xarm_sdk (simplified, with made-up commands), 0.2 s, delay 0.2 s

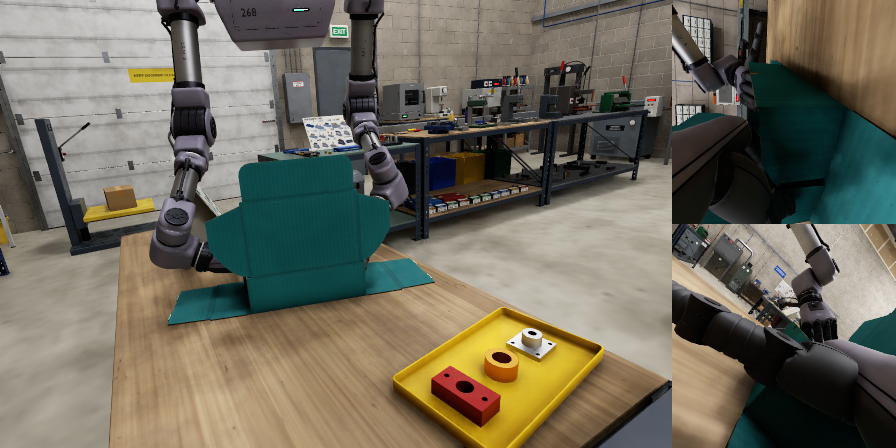R 294 -84 -1, 0 45 -89, -11 89 45, 58, tips 123 11 37, 24 86 125, 5 83 125, -14 85 122, -36 86 110. L 325 128 43, 73 -2 -68, -3 100 -7, 0, tips 11 -39 123, 21 -50 126, 5 -52 124, -11 -53 122, -28 -49 109. Base. Camera 1075 20 378, -95 8 -30, 11 99 -7
right.set_servo_cartesian([294.4, -84.3, -0.5, 153.2, 2.9, -174.2])
right.set_gripper_position(514)
right.move_thumb(123.3, 11.4, 37.4)
right.move_index(24.0, 85.9, 125.5)
right.move_middle(5.0, 82.9, 124.6)
right.move_ring(-14.2, 85.5, 121.5)
right.move_little(-36.2, 86.1, 109.8)
left.set_servo_cartesian([325.1, 128.0, 42.7, -174.3, 46.7, -174.1])
left.set_gripper_position(0)
left.move_thumb(11.2, -39.1, 122.9)
left.move_index(20.6, -50.1, 125.5)
left.move_middle(5.0, -52.0, 124.1)
left.move_ring(-11.3, -53.3, 121.7)
left.move_little(-28.4, -48.6, 109.0)
base.move(0.0, 0.0, 0.0)

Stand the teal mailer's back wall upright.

right.set_servo_cartesian([322.7, -77.7, -2.6, 152.4, 1.0, -180.2])
right.set_gripper_position(502)
right.move_thumb(123.9, 12.1, 38.0)
right.move_index(23.9, 85.8, 125.5)
right.move_middle(5.0, 81.1, 124.8)
right.move_ring(-14.4, 86.3, 121.3)
right.move_little(-36.0, 86.1, 109.8)
left.set_servo_cartesian([320.7, 127.3, 35.4, -174.3, 45.9, -174.1])
left.set_gripper_position(5)
left.move_thumb(19.6, -70.2, 107.4)
left.move_index(18.6, -30.2, 116.3)
left.move_middle(5.0, -45.1, 120.6)
left.move_ring(-11.2, -49.2, 120.1)
left.move_little(-28.2, -48.5, 109.0)
